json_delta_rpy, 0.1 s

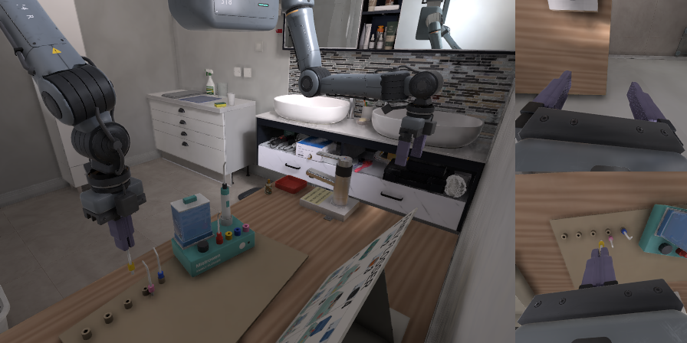R 305 -492 962, 0 0 -100, -30 95 0, 3. L 518 266 1013, 0 0 -100, 0 100 0, 94. Base. Camera 823 -595 1320, -69 60 -41, 65 76 0

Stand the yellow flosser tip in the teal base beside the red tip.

{"right": {"position": {"x": 0.5, "y": -0.2, "z": 10.5}, "rotation": {"roll": 0.0, "pitch": -0.1, "yaw": 3.9}, "grip": 0.00}}
